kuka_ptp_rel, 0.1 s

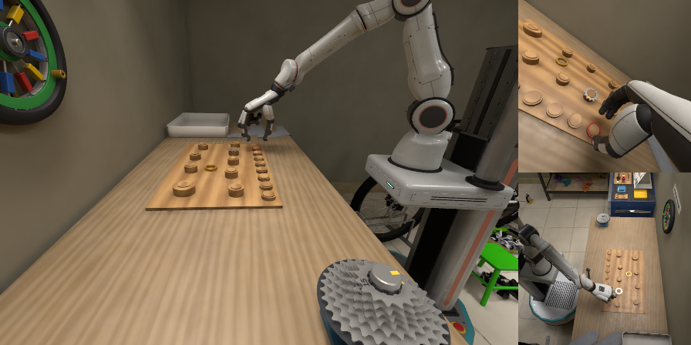R joints 24 16 110 33 30 -67, 641 -164 72, 0 1 -100, 100 6 0, 51, tips 21 30 177, 34 103 178, 9 103 178, -14 57 94, -30 55 84. Torso joints 476. Base. Camera 611 808 319, 1 -92 -39, -100 -3 3

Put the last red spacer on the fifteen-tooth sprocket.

PTP_REL {A1 0.01, A2 0.25, A3 0.07, A4 0.57, A5 -0.27, A6 -0.48}
GRIP(51.2)
